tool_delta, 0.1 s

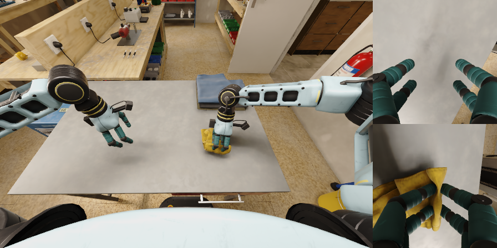R 135 485 224, -5 91 -41, -13 -41 -90, 2, tips 19 -5 129, 19 14 129, -19 11 129, -19 -9 128. L -229 395 231, 14 99 0, 34 -5 -94, 58, tips 19 37 131, 19 -37 131, -19 -37 131, -19 38 131. Base. Head 0 55. Camera 661, 0 82 57, 100 0 0

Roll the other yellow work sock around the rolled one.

R500503497492501499498t500522486i500464476m500466477r500530479 L500500500500500500499t500501499i500499500m500499499r500500500 B500500500
